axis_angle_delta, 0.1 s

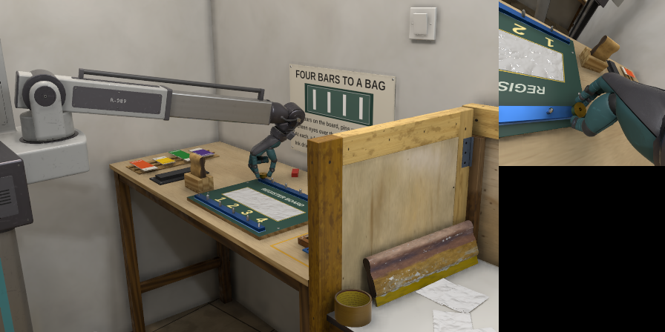R 721 -102 41, 0 -1 -100, -83 55 0, 25, tips 15 25 122, 24 65 123, 7 66 124, -8 31 78, -18 32 70. Base. Camera -360 -1633 645, 53 79 -29, 82 -57 -4

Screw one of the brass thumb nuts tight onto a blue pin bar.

position: -0.1 0.0 0.0; rotation: 0.00 0.00 -1.00 10.1; gripper: 2.2; thumb: 0.0 0.3 -0.1; index: 0.0 -0.3 0.0; middle: -0.1 -0.3 -0.1; ring: 0.0 0.0 -0.1; little: 0.0 0.0 0.0
base: 0.0 0.0 0.0
